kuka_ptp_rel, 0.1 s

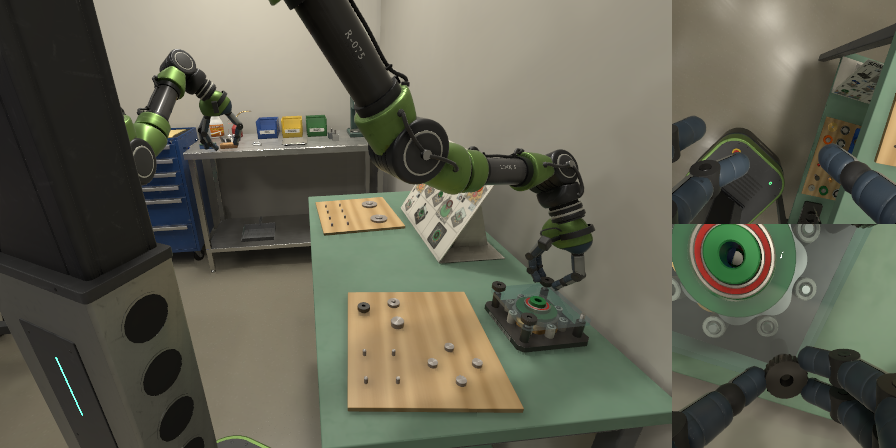R joints 44 27 56 -33 -76 -97, 445 -636 76, 6 9 -99, 50 86 11, 19, tips 0 -19 145, 12 17 146, -12 17 147. L joints 17 5 124 37 -97 127, 512 279 307, 18 3 -98, 66 -75 10, 57, tips 0 31 145, 12 -57 147, -12 -29 147. Torso joints 825. Base. Camera -345 -508 515, 82 40 -41, 42 -91 -3

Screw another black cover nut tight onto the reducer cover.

R: PTP_REL {A1 0.22, A2 2.45, A3 -4.20, A4 1.88, A5 -4.50, A6 9.96}
R: GRIP(4.3)
